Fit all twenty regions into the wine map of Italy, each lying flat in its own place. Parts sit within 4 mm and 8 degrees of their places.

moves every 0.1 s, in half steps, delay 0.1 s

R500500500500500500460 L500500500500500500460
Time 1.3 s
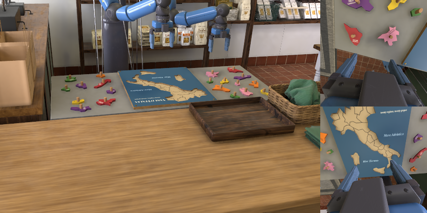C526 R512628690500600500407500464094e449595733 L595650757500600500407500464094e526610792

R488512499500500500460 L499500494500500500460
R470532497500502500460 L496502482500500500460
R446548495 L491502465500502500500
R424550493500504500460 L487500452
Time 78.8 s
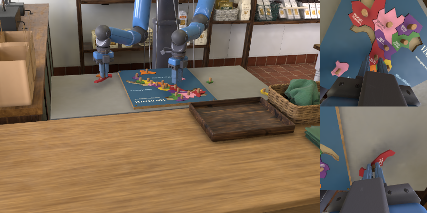C526 R439669688499600500411499454012e480629754 L533668675500600500431500428026e564609748

R556486499500550500500 L560500540
R568494499500562498500 L572500549
R574498499500568498500 L579500554
R572500499500568498500 L579500554
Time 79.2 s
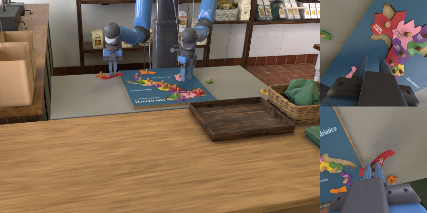C526 R452666687499600500400499493012e483630757 L547668684500600500431499428038e571617758

R572500499500568498500 L577500552
R573500497500568500500 L577502552
R573500497500568500500 L579504552
R570500499500566498500 L577506552
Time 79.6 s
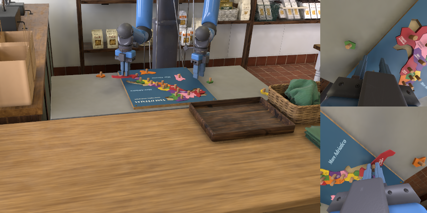C526 R468666687499600501410499543012e486630761 L564668696500600499431499428038e580624771

R562502500498558498500 L566512545
R550504499498548498500 L553516537
R534504499500534498500 L538514526
R522504498500522498500 L525508516
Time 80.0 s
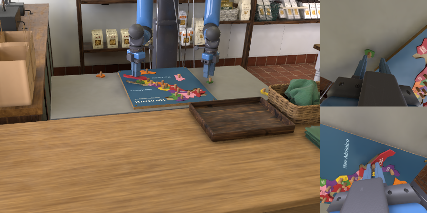C526 R480667687500600500434500575012e486630763 L578671705500600500431499428038e585628782

R510504499500510500500 L511504507
R502502500
hold
hold
hold
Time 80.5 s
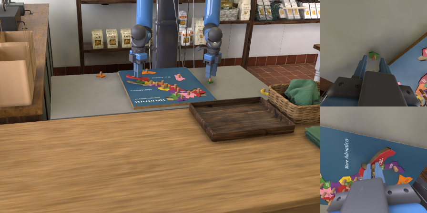C526 R482667687500600501439499580012e486630763 L580672706500600500431500428038e586628785

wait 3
R500516500 L500510500500500500491
R498530500500502500500 L500520500
R498532500 L500522500
R500526500 L500518500
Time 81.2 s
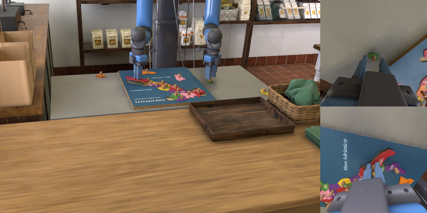C526 R482671687500600501440499580012e486630764 L580674706500600500431500428038e586629785

R500518500 L500514500
R500510500500498500514 L500508500500500500471
R500504500
L500500500
